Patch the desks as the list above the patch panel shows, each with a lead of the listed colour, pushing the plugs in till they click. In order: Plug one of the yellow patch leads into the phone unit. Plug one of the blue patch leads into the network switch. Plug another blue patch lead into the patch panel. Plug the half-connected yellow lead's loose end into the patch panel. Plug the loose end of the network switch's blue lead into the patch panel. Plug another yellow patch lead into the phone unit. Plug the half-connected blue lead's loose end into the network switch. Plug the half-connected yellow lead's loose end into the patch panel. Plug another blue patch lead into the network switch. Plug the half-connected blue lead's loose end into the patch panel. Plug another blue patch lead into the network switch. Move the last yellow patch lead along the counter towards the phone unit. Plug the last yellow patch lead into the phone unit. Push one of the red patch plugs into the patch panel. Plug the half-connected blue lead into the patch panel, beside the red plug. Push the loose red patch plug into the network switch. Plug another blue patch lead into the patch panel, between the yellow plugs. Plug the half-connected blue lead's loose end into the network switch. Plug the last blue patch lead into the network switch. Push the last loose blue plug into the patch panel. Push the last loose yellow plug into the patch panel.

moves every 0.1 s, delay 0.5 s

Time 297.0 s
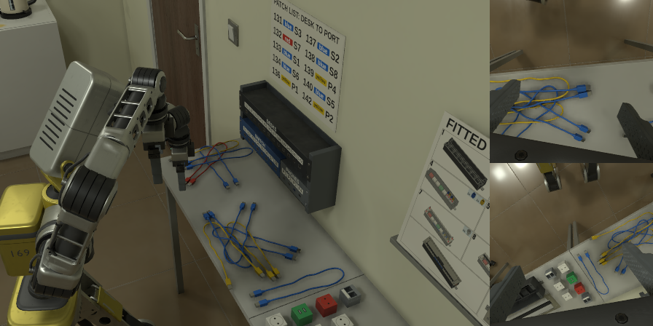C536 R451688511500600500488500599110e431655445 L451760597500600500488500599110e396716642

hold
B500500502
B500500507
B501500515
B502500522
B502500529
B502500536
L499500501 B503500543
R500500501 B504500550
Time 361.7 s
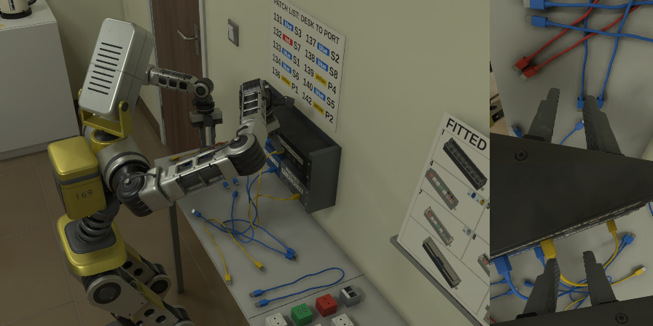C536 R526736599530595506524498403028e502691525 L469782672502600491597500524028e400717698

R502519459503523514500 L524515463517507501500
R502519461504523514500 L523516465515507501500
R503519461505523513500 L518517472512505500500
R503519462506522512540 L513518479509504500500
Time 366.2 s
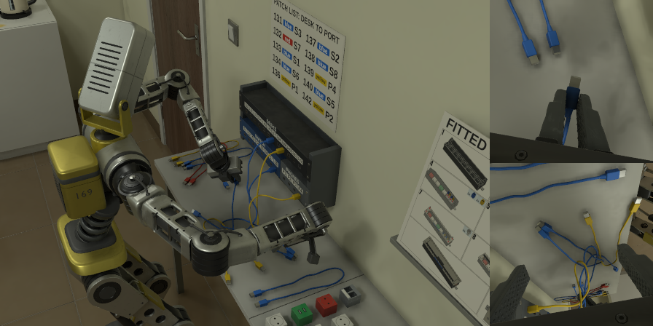C536 R533768532478585548410500457100e482717470 L494789637534583544594469484014e443713670

L512459489502521507500
L512462488504525508500
L512463488505526507500
L512465487505527507500
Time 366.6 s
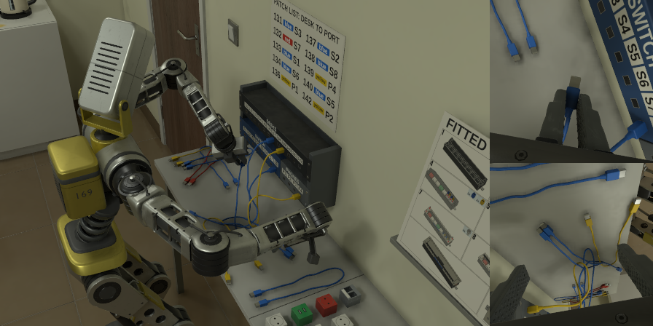C536 R533768532478585548410500457100e482718470 L500764631536583543593471479014e442699666

L515471486506527507500
L518479484507526506500
L520491484506523504500e507497486
L519501486505519503500
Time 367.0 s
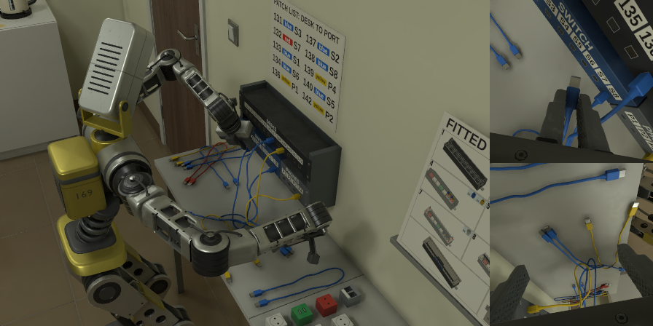C536 R533768532478585548410500457100e482718470 L504749626539585535586481453014e441693665

L516510491503512502500
L513515496502507501500
L509515500
L506512501
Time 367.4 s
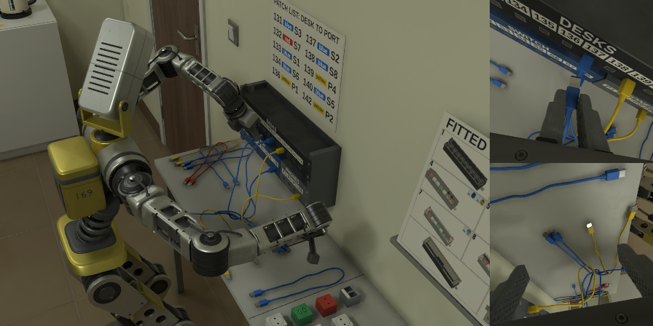C536 R533768532478585548410500457100e482718470 L511736620542587527562494422014e442690661

L503507501
hold
hold
hold
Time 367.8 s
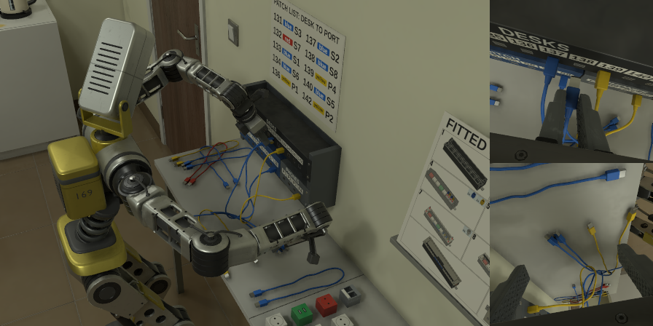C536 R533768532478585548410500457100e482718470 L518739616544587523546500411014e445692657

hold
hold
hold
hold
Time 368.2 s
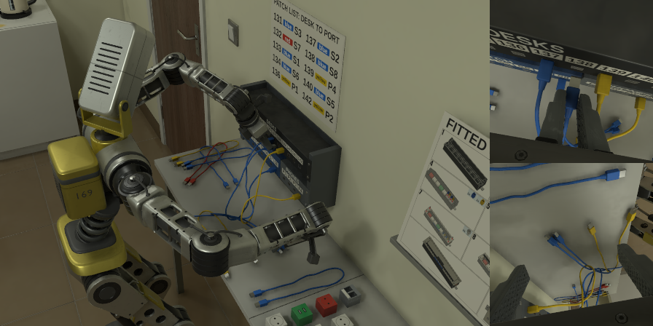C536 R533768532478585548410500457100e482718470 L520743616544587523545501411014e446694656

hold
hold
hold
hold
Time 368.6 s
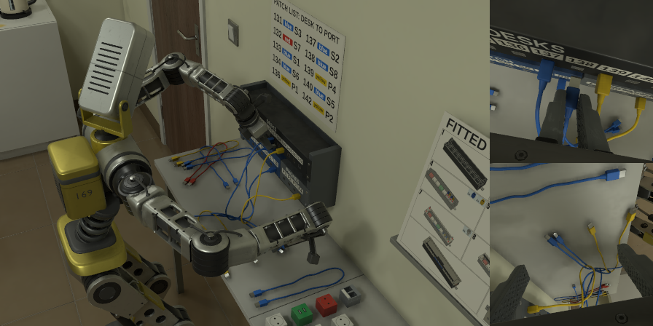C536 R533768532478585548410500457100e482718470 L520743616544587523545501411014e446694657

hold
hold
hold
hold
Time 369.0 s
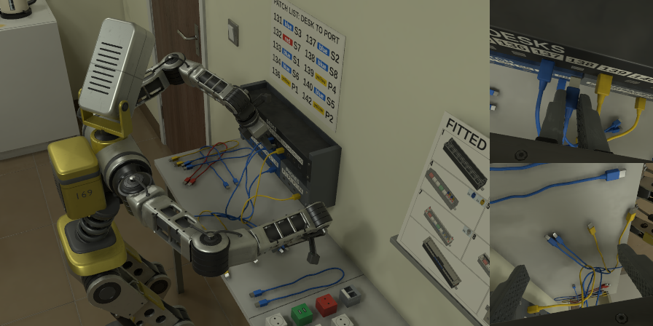C536 R533768532478585548410500457100e482718470 L520743616544587523545501411014e446694657

hold
hold
hold
hold
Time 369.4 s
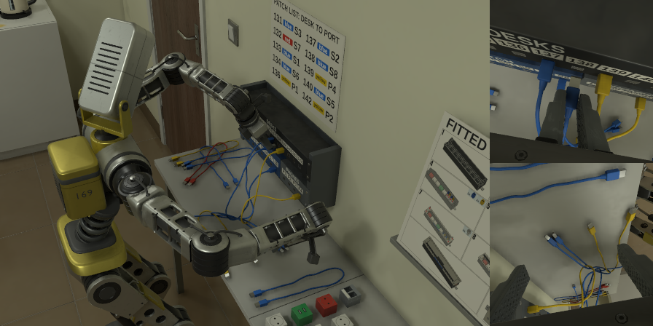C536 R533768532478585548410500457100e482718470 L520743616544587523545501411014e446694657

hold
hold
L502500502500501500500
L505500503500502500500
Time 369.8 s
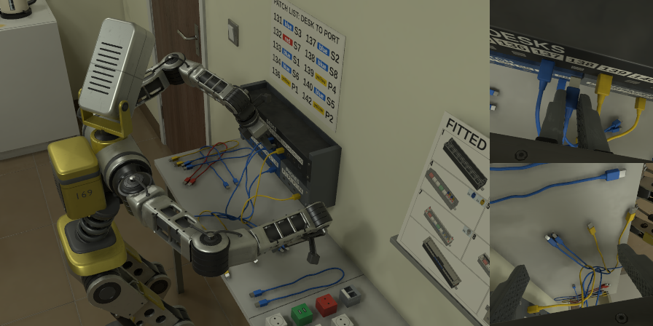C536 R533768532478585548410500457100e482718470 L520743616544587523545501411014e446694657

L507500504500502500500
L507500503
L507500503
L508500503
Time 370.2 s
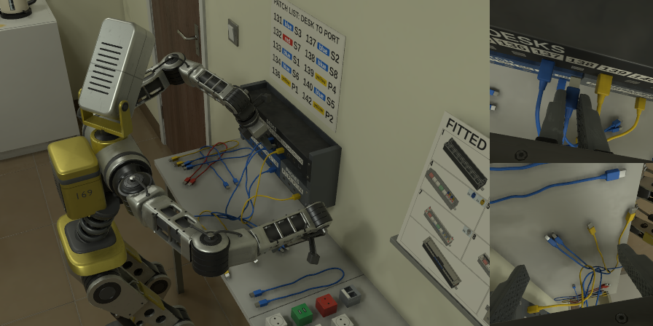C536 R533768532478585548410500457100e482718470 L520743616544587523545501411014e446694657

L510501505
L514501507
L516501508
L514502507
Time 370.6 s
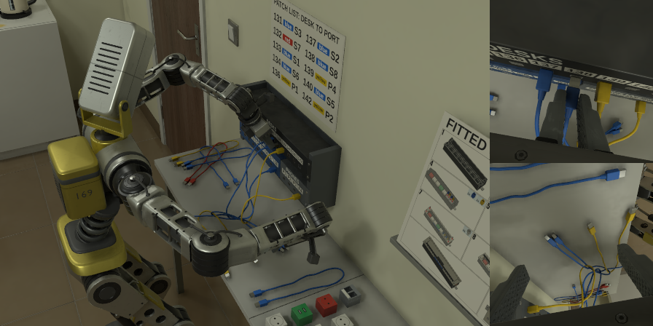C536 R533768532478585548410500457100e482718470 L522743618545587522543501410014e446695657

L509501505
hold
L506501503
L503501502
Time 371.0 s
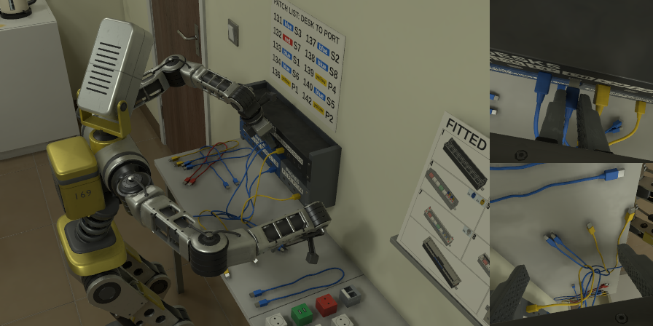C536 R532768532478585548410501457100e482718470 L524742619543588521543501410014e447695655

L502501502
hold
hold
hold
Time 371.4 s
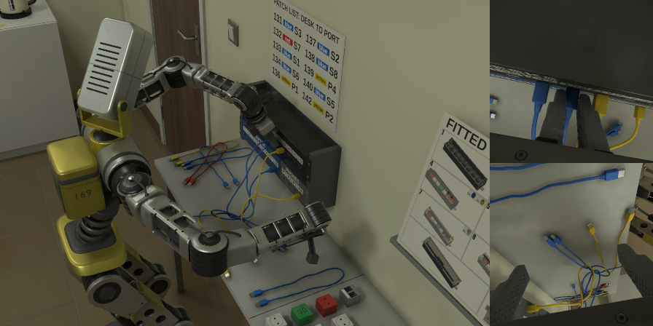C536 R532768532478585548410501457100e482718470 L525742619543588521543501410014e448696655

hold
hold
hold
L501500500500500500500
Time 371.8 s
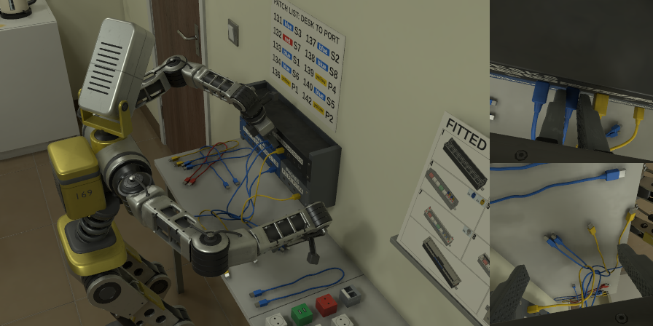C536 R533768532478585548410500457100e482718470 L525743619544587522543501410014e447696656

hold
hold
hold
L500500500
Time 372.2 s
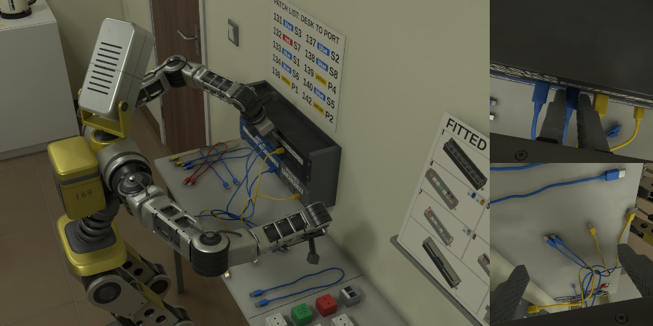C536 R533768532478585548410500457100e482718470 L525743619544587522543501410014e447696656

hold
hold
hold
L500500500500500500510
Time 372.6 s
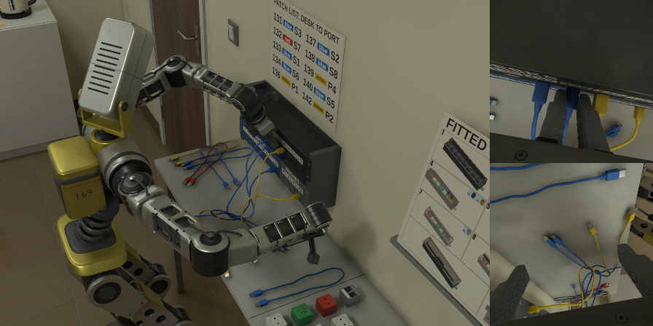C536 R533768532478585548410500457100e482718470 L525743619544587522543501410014e447696656

L500500500500500500509
hold
L500498500
L500495500
L498490499500500499500
L494484497500500499505
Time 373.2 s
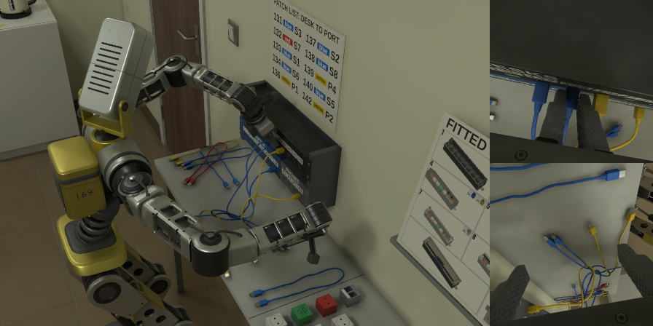C536 R533768532478585548410500457100e482718470 L525743619544587522543501410024e447696656

L491482493499498499500
L490484489496496499500
L490491483492494498500
L489498479489491497500
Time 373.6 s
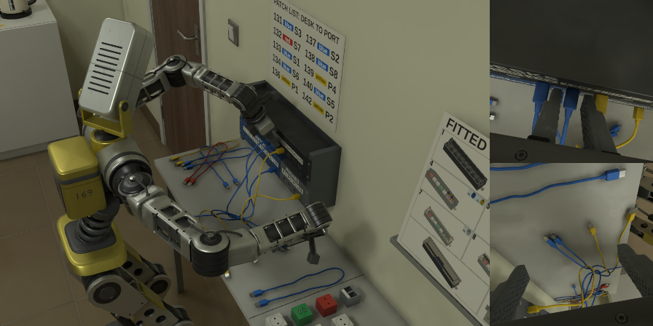C536 R533768532478585548410500457100e482718470 L525741619544587522543501410023e447695656

L489505475486489496500
L489510473484488497500
L489512473483487497500e502505501
L489513474483486498500
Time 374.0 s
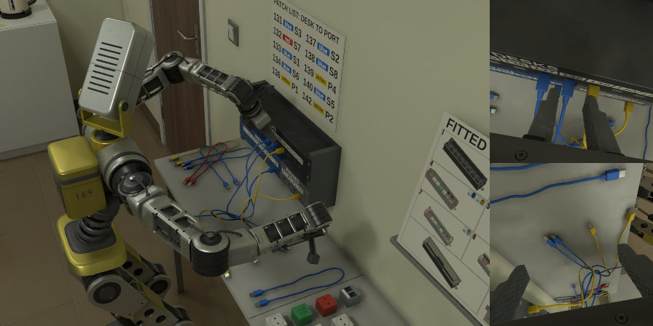C536 R533768532478585548410500457100e482718470 L522735616545587521545498411028e446692655

L489514475483486499500
L489514475483486500500
L488515476483486501500
L488515477482485502500
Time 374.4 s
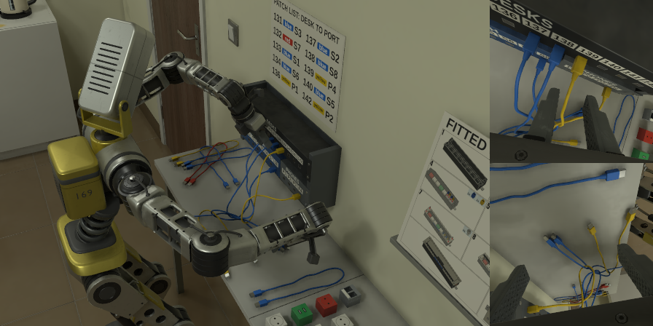C536 R533768532478585548410500457100e482718470 L517736606547587510558478421028e446693656

L490516479482485502500
L490517480482485503500
L490517481482484504500
L491518482483484505500
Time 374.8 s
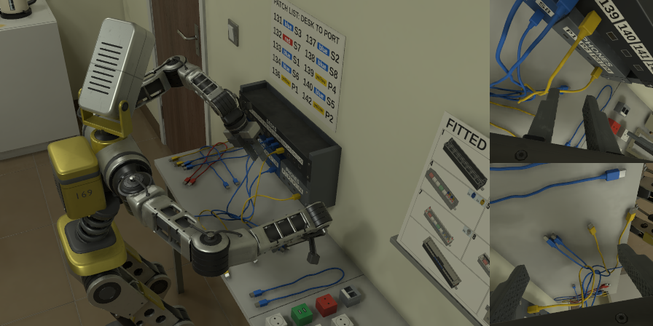C536 R533768532478585548410500457100e482718470 L512742595549587499571459443028e447697657

L492519482483484506500
L492521483483484506500
L493522484483483507500e502520501
L494523485484483507500e502519499
